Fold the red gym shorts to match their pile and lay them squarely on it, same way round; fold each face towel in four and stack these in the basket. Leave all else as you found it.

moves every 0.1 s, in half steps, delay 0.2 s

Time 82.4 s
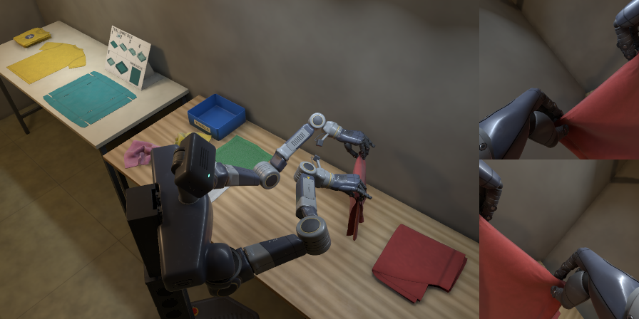C544 R599799508554584494584446492005t514528623i521548625m508548626r487547622l472587610e544760435 L612799559550584479423554535003t518470624i520451625m502452626r488453622l473412610e512808545

hold
hold
hold
hold
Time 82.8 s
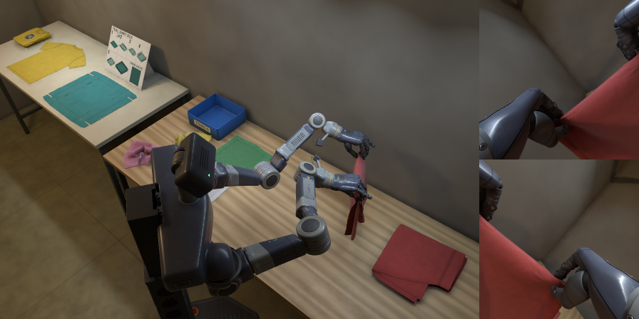C544 R599799508554584494584446492005t514528623i521548625m508548626r487547622l472587610e544760435 L612799559550584479423554535003t518470624i520451625m502452626r488453622l473412610e512808545

hold
hold
hold
hold
hold
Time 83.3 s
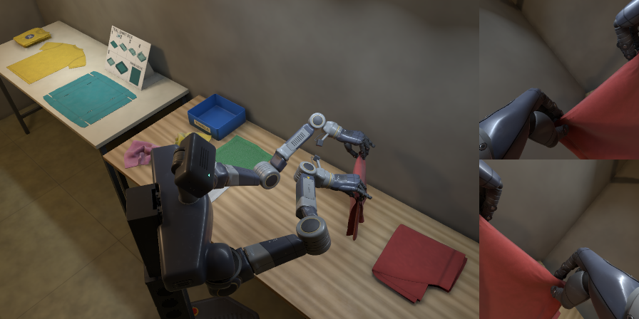C544 R599799508554584494584446492005t514528623i521548625m508548626r487547622l472587610e544760435 L612799559550584479423554535003t518470624i520451625m502452626r488453622l473412610e512808545

hold
hold
hold
hold
hold
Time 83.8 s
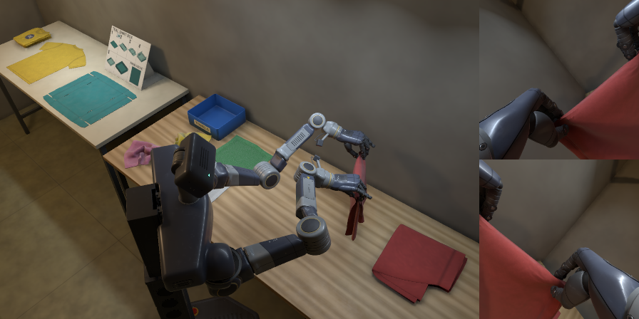C544 R599799508554584494584446492005t514528623i521548625m508548626r487547622l472587610e544760435 L612799559550584479423554535003t518470624i520451625m502452626r488453622l473412610e512808545

hold
hold
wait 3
B504499496
B511498490
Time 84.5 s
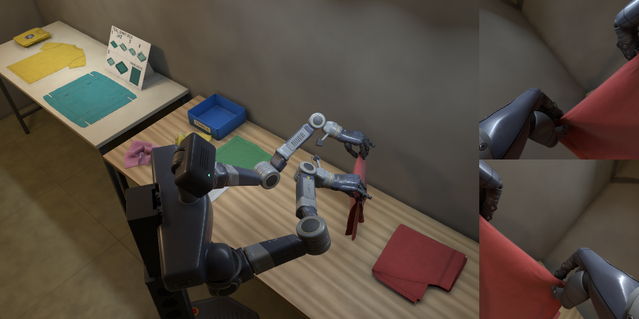C544 R599799508554584494584446492005t514528623i521548625m508548626r487547622l472587610e544760435 L612799559550584479423554535003t518470624i520451625m502452626r488453622l473412610e512808545

B519497482
B527495475
B534493469
B540492464
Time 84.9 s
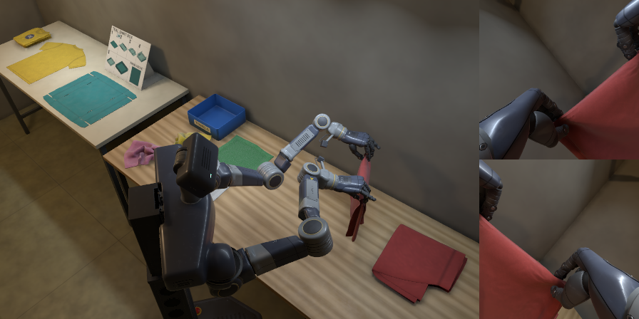C544 R606798502554584491583445489005t514528623i521548625m508548626r487547622l472587610e551760430 L621799552549584477425554538003t518470624i520451625m502452626r488453622l473412610e524808542

B544491460
B547490457
B549489455
B549489454
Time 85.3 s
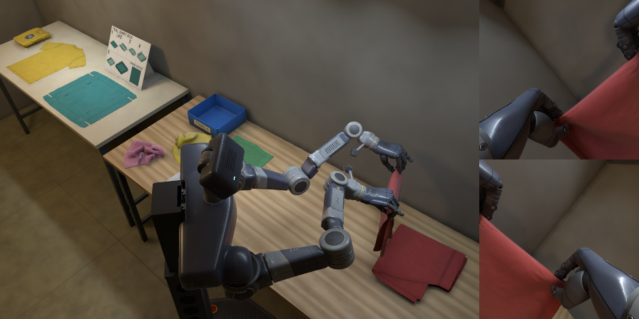C544 R629799483552584485581446479005t513528623i521548625m508548626r487547622l472587610e566760417 L650799531546584471430554546003t518470624i520451625m502452626r488453622l473412610e553808531

B547490456
B545490459
L493494501 B541491462
B536493466
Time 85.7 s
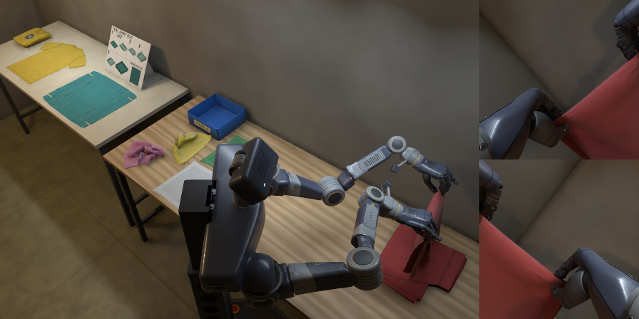C544 R653799456550584478578446468005t513528623i521548625m508548626r487547622l472587610e581760400 L681799500541584465437554556003t518470624i520451625m502452626r488453622l473412610e584808515

B529494472
B522496479
B515497487
B507499494
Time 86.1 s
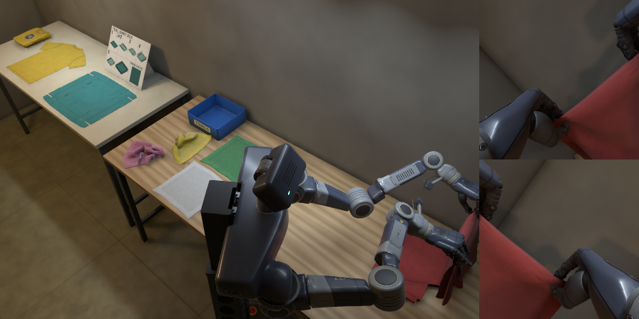C544 R668799434547584473574446460005t513528623i521548625m508548626r487547622l472587610e589759388 L700799475537584461443554562003t518470624i520451625m502452626r488453622l473412610e602808502

hold
hold
hold
hold
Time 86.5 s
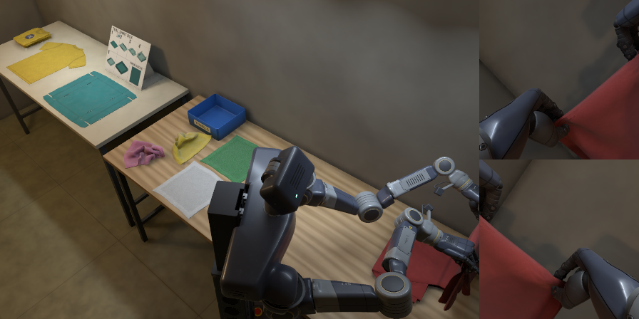C544 R669798432547584473573446459005t513528623i521548625m508548626r487547622l472587610e590759387 L701799473537584461444554563003t518470624i520451625m502452626r488453622l473412610e604808501

hold
hold
hold
hold
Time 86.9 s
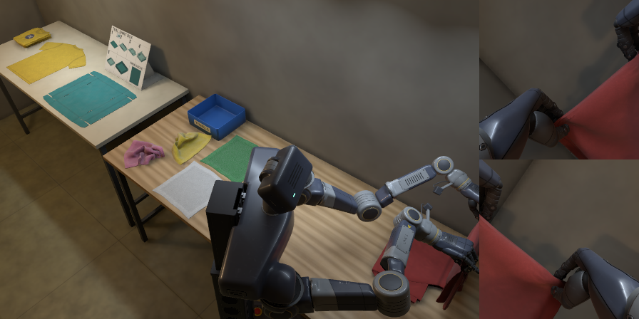C544 R669799432547584473573446459005t513528623i521548625m508548626r487547622l472587610e590760387 L702799473537584461444554562003t518470624i520451625m502452626r488453622l473412610e604808501

hold
R496498498
hold
hold
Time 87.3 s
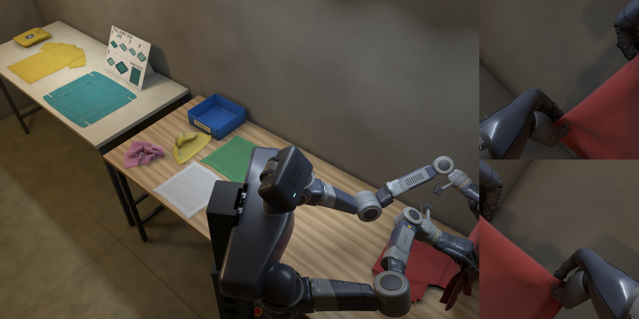C544 R669799432547584473573446459005t513528623i521548625m508548626r487547622l472587610e590760387 L701799473537584461444554562003t518470624i520451625m502452626r488453622l473412610e604808501

hold
hold
hold
hold
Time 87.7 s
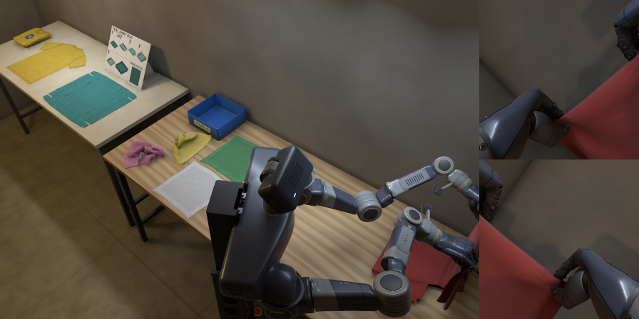C544 R669799432547584473573446459005t513528623i521548625m508548626r487547622l472587610e590760387 L702799473537584461444554562003t518470624i520451625m502452626r488453622l473412610e604808501

hold
hold
hold
hold
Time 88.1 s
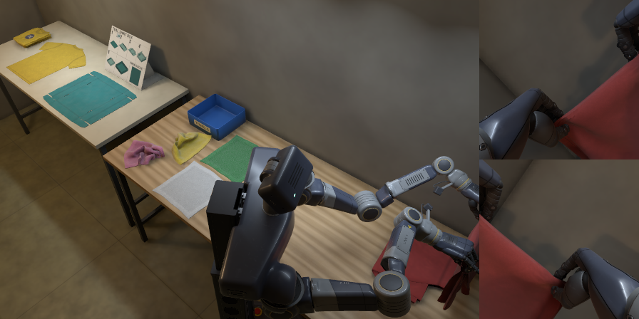C544 R669799432547584473573446459005t513528623i521548625m508548626r487547622l472587610e590760387 L702799473537584461444554562003t518470624i520451625m502452626r488453622l473412610e604808501

hold
hold
hold
hold
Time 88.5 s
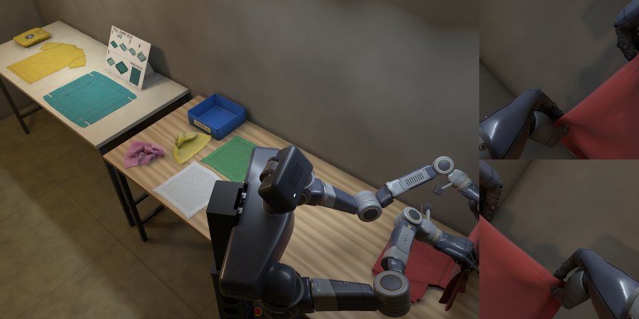C544 R669799432547584473573446459005t513528623i521548625m508548626r487547622l472587610e590760387 L702799473537584461444554562003t518470624i520451625m502452626r488453622l473412610e604808501

hold
hold
hold
hold
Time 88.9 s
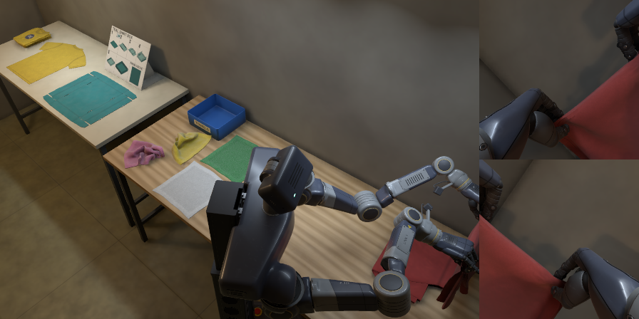C544 R669799432547584473573446459005t513528623i521548625m508548626r487547622l472587610e590760387 L702799473537584461444554562003t518470624i520451625m502452626r488453622l473412610e604808501

hold
hold
hold
hold
